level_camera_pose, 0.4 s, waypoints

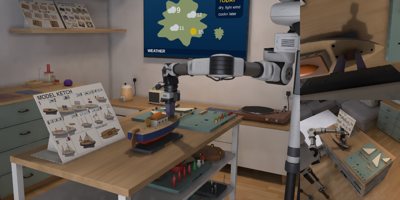R 99 408 1692, -1 100 0, 53 1 85, 29. Base. Camera 521, 0 19 98, 100 0 0
R525602673499600500553501585029 B500500500

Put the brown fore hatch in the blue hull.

R525602673499600500553501585040
